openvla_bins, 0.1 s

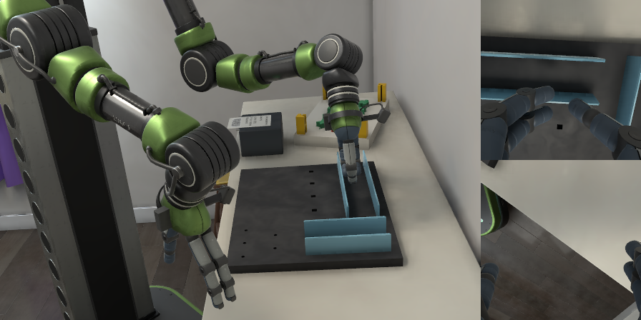R -70 177 919, 10 90 43, 63 27 -73, 126, tips 0 -75 146, 12 74 147, -12 74 147. L 225 25 1200, 18 89 43, -11 45 -89, 15, tips 0 17 145, 12 -15 147, -12 -15 146. Base. Camera 656, -11 -90 -42

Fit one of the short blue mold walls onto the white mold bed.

128 128 128 128 128 128 255 128 128 128 128 128 128 128 128 128 123 139 114 127 125 130 31 128 128 128 128 128 128 128 128 128 128 128 128
